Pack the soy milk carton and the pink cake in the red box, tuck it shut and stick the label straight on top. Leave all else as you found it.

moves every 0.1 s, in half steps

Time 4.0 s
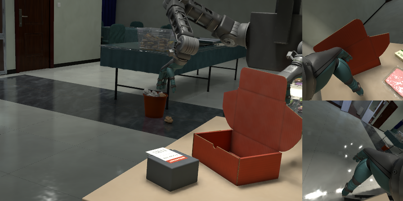C514 R521586665498600492446505584096t515488623i521606624m504606625r487607622e527491724 L616576586493600502582505557096t515512623i521394624m504394625r487393622e710583618

hold
R500496500 L500496500
R500486500e500486500 L500486500e500486500
R500472500e500470500 L500472500e500472500
R499458498e500460500 L500458500e500460500
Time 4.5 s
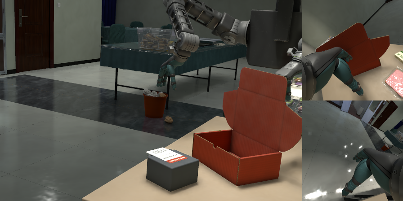C514 R521582665498600492446505584096t515488623i521606624m504606625r487607622e527488725 L616573586493600502582505557096t515512623i521394624m504394625r487393622e710580618

R500450500e501456504 L500450500e497454497
R500448500e501454504 L500448500e497454497
R500454500e501456502 L499454498e498456499
R500458500e500458500 L500458500e500458500
R500458500e500458500 L500458500e500458500
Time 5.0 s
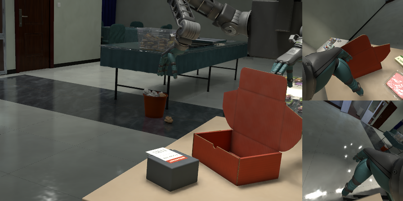C514 R521569665498600492446505584096t515488623i521606624m504606625r487607622e527477725 L616559586493600502582505557096t515512623i521394624m504394625r487393622e709568617

R500458500e500458500 L500458500e500458500
R500458500e500458500 L500458500e500458500
R500460500e499458498 L500458500e500458500
R500458500e500458500 L500458500e500458500
R500460500e499458498 L500460500e500458500
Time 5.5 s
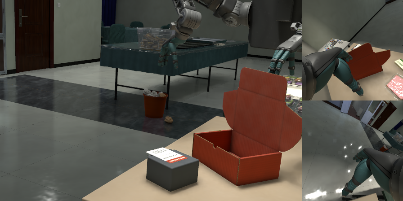C514 R521558665498600492446505584096t515488623i521606624m504606625r487607622e527466725 L616548586493600502582505557096t515512623i521394624m504394625r487393622e709557617

R500460500e499458498 L500460500e502458501
R500462500e499458498 L500462500e503458503
R500468500e498460494 L500468500e506460505
R500480500e499474496 L500482500e506474505
R500494500
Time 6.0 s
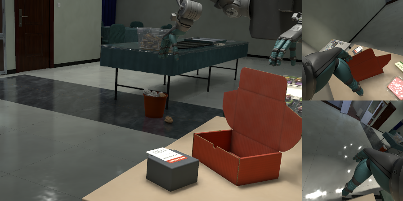C514 R521551665498600492446505584096t515488623i521606624m504606625r487607622e527456724 L616541586493600502582505557096t515512623i521394624m504394625r487393622e710547618

hold
hold
hold
L500498500
R499490498498494499500t500510501i500490501m500489500r500489500 L491494498500500506500
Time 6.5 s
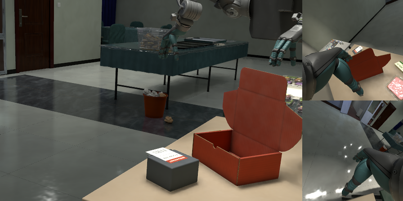C514 R521551665498600492446506584096t515488623i521605624m504606625r487606622e527456724 L616541586493600502582505557096t515512623i521394624m504394625r487393622e710547618

R496472493491482498500t500512501i500488501m500488500r500488500 L472484498497502518500
R492458488485470498500t500513501i500486501m500488500r500489500 L457478496494504529500
R492452488480464497500t500512500i500489500m500488500r500489500 L451474496493504533500
R494454487481464499500t500512500i500489500m500488500r500488500 L450474494494504535500
R492454488482464501500t500512500i500490500m500488500r500488500 L450474494494504535500
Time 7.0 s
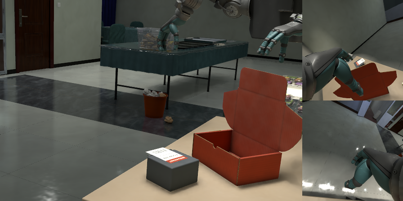C514 R520540661504598478425517564062t515508624i521585626m504585625r488586622e526455738 L603535585467594498579529553096t515512623i521394624m504394625r487393622e707551621

R494456485482464501500t500512500i500489500m500488500r500488500 L452476493493504533500
R495458485482464501500t500511500i500489500m500488500r500488500 L450476494493504533500
R496462487482464503500t500508500i500495500m500495500r500495500 L450478494493502533500
R496464487481464506500t500502500i500495500m500496500r500495500 L450476494493502533500
R498466486481464508500t500502500m500498500 L461482495496502528500
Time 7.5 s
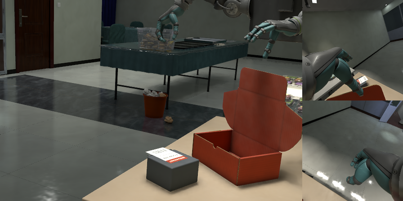C514 R519530658510594466410523537039t515520625i521574626m504574625r488575622e525462754 L591529583443582494570552549096t515512623i521394624m504394625r487393622e703555627

R500470487481464508500t500503499i500495499 L479490498
R500472487484464509500t500502500i500499500
R502474487484464509500
R502474487482464509500
R505478488483464511500
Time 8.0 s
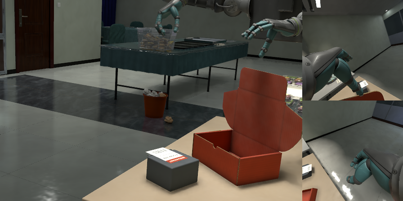C514 R519522654516588456402519502035t515522624i521571626m504572625r488572622e525480765 L588527583438578494567557548096t515512623i521394624m504394625r487393622e702556628

R505482488483466513500
R507484488483466513500
R507486488483466513500e515594510
R507488488484466515500e519578513
R507490489484466515500
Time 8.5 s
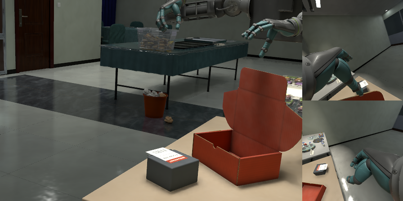C514 R521518651520584449405505470035t515522624i521571626m504572625r488572622e527506770 L588527583438578494567557548096t515512623i521394624m504394625r487393622e702556628

R509492489484466515500
R512494490486466517500
R512498490486466517500
R514500490486466517500
R514504490487466519500
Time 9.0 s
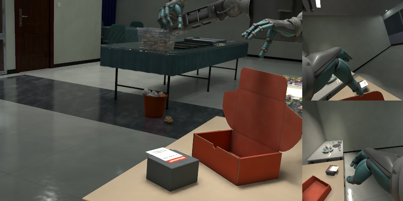C514 R524516648525580445421484441035t515522624i521571626m504572625r488572622e533520772 L588527583438578494567557548096t515512623i521394624m504394625r487393622e702556628

R516504491487466519500
R517508493487466519500
R517510493487466520500
R519514492487466520500
R518516491487466520500e509506508
